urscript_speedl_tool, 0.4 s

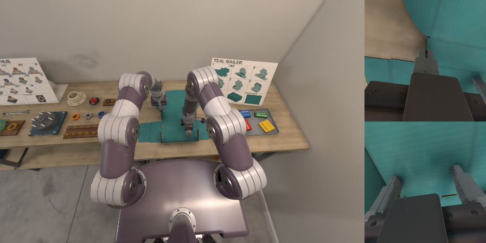R 37 805 409, 0 100 0, -6 0 100, 93. L -144 756 535, 1 100 0, 100 -1 6, 2. Base. Camera 1670, 0 86 50, 100 0 0

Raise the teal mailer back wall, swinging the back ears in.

speedl(in_tool([0.000, 0.000, 0.000, 0.00, 0.00, 0.00]), a=5) # right
rq_move(2) # right
speedl(in_tool([-0.091, 0.001, -0.035, 0.00, 0.04, 0.01]), a=5) # left
rq_move(243) # left
set_base([0.000, 0.000, 0.000])
